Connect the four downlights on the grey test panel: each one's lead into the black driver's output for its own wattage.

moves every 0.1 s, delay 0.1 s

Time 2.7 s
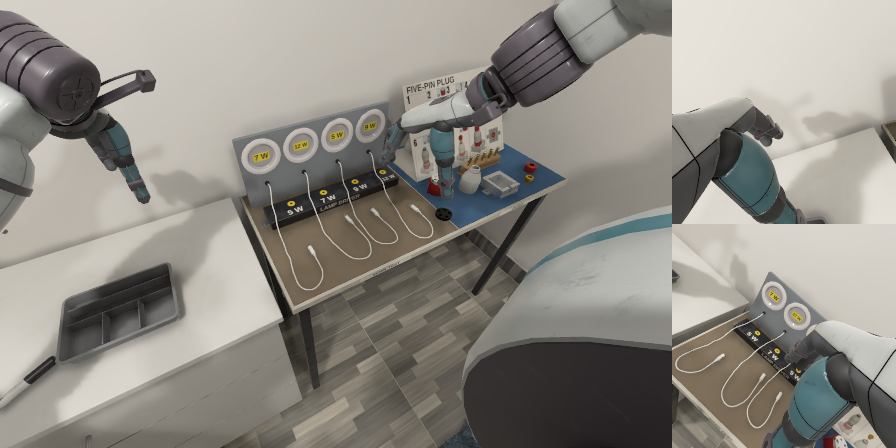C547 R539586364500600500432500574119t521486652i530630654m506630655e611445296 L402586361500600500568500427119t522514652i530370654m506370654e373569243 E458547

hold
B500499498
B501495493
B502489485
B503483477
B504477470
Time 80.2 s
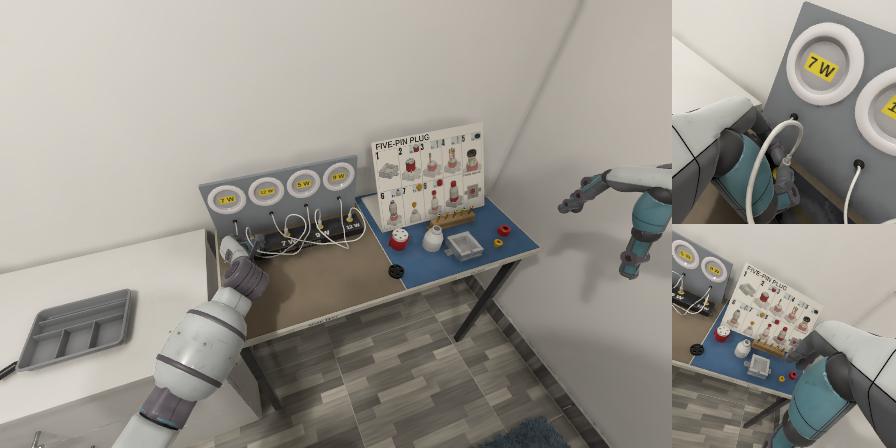C546 R611593333500600500491500600119t521486652i530630654m506630655e637457232 L434679402525561575595501468000t529455634i527429637m509444579e411653244 E495546

hold
L500514497
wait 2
L500503500499500500500
hold
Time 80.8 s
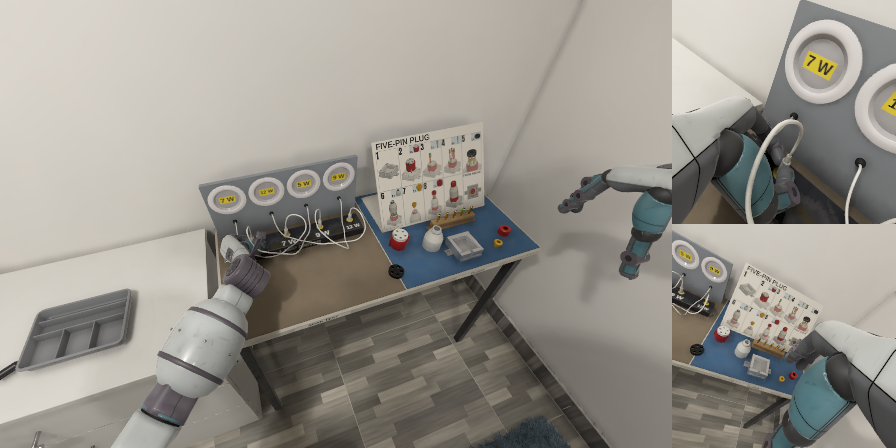C546 R611593333500600500491500600119t521486652i530630654m506630655e637457232 L434680402524563574595501468000t529455633i527429637m509444579e411653244 E495546

L500502500
L500500499499500499500
hold
hold
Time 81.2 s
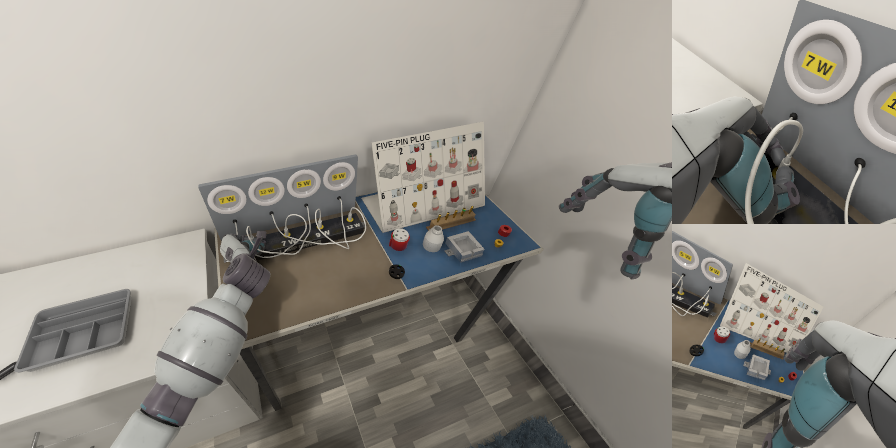C546 R611592332500600500491500600119t521486652i530630654m506630655e637456230 L435679401524564573595500468000t528455634i527429637m509444579e412653244 E495546

L500501499
hold
hold
L500501499500500501500
L500500499
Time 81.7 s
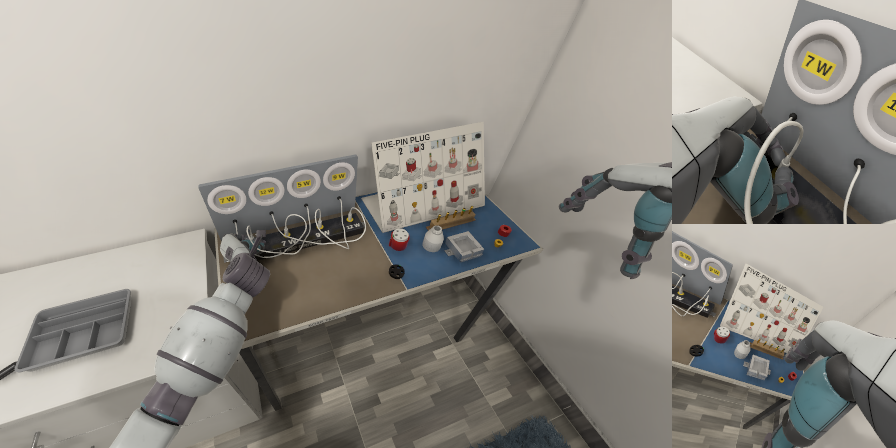C546 R611592333500600500491500600119t521486652i530630654m506630655e637456230 L435679401524564573595500468000t527455634i527429637m509444579e412653244 E495546

hold
L500500499500501500500
hold
hold
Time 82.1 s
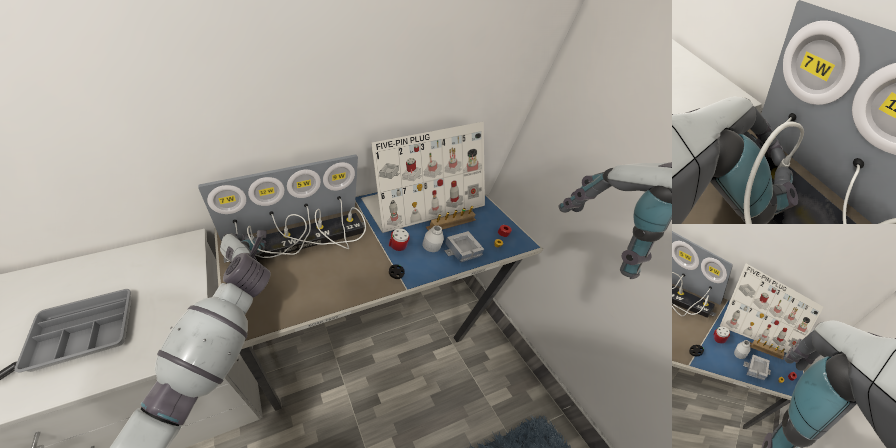C546 R611592333500600500491500600119t521486652i530630654m506630655e637456230 L435679402524563573595501468000t527455634i527429637m509444579e412653244 E495546

L500500500500500500500
Li506525483
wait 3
L499501499t501480488i504520486m500500502
L499501498t500493495i502507494m500500507
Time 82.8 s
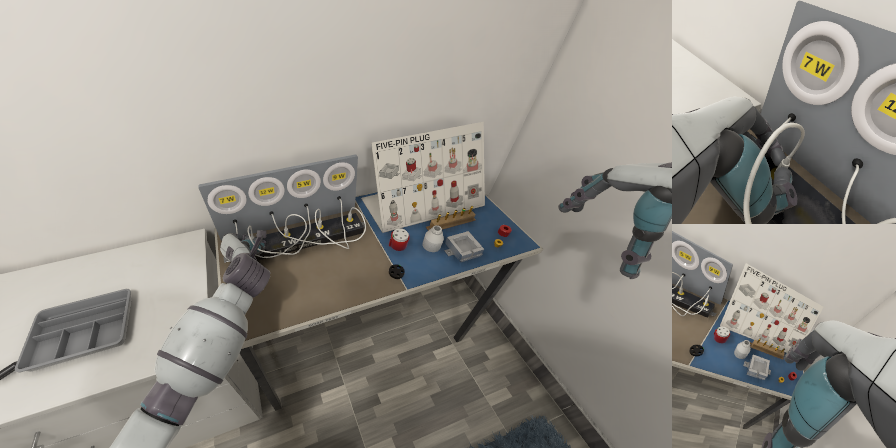C546 R611592333500600500491500600119t521486652i530630654m506630655e638456231 L435679402525563574595501468000t526454634i527429637m509444579e412653244 E495546

Lt498505499i499496498m500503510
Lt498507500i499493499m500502510
Lt498508500i498492499m500500507
Lt499505500i499495500m500499504
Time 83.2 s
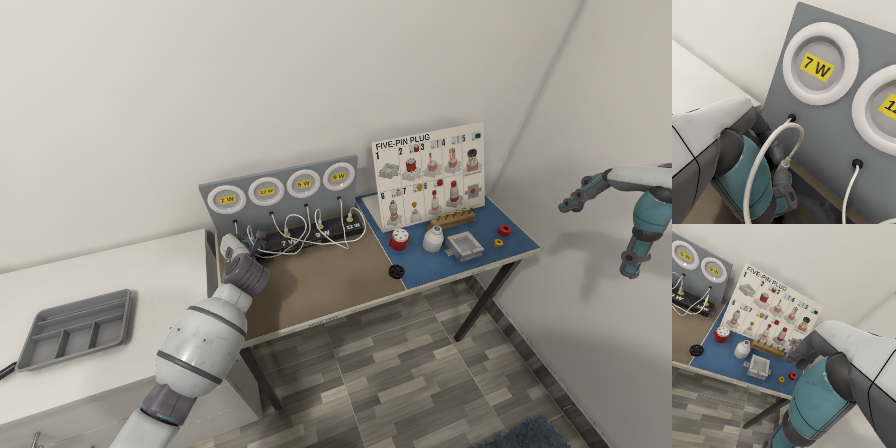C546 R611593333500600500491500600119t521486652i530630654m506630655e638456231 L435679402524563574595501468004t524460633i527424635m509447590e411653244 E495546

Lt500501500i500499500
hold
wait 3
L500500499
L499499497
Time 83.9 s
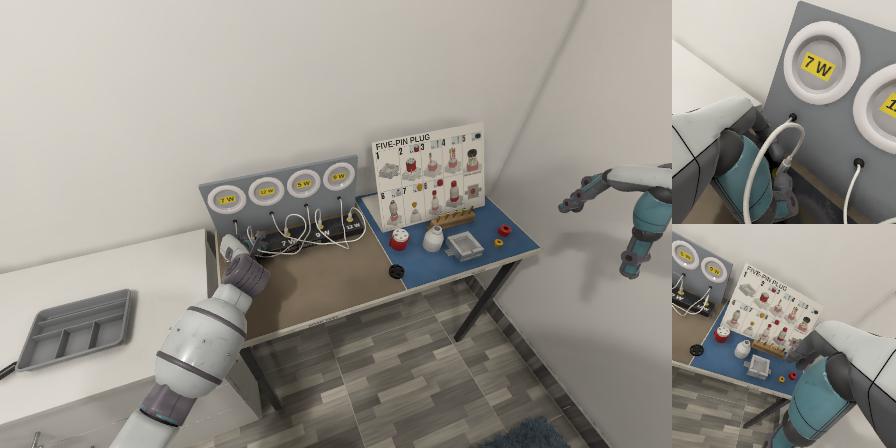C546 R611593333500600500491500600119t521486652i530630654m506630655e638456231 L435679401524563573595501468008t524462633i526422635m509446593e411653244 E495546

L498498494
L497496488
L496495481
L495494473
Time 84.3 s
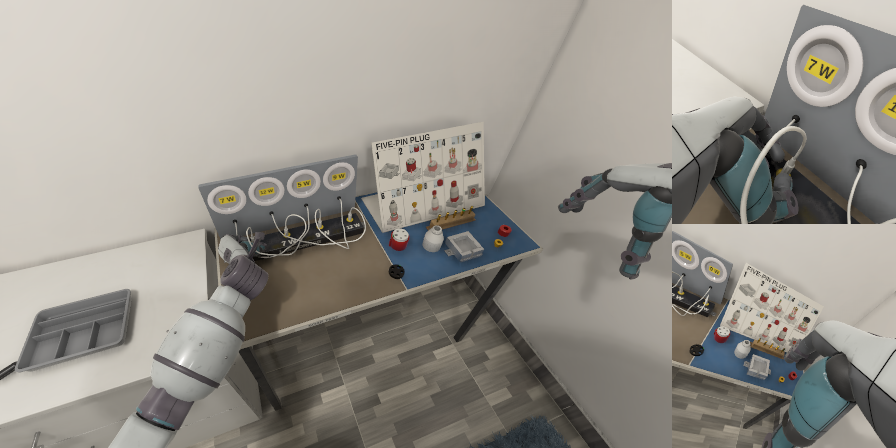C546 R611593333500600500491500600119t521486652i530630654m506630655e638456231 L434678398524563573595501468008t524462633i526422635m509446593e409653239 E495546

L495493466
L495491457
L495488450
L496479450
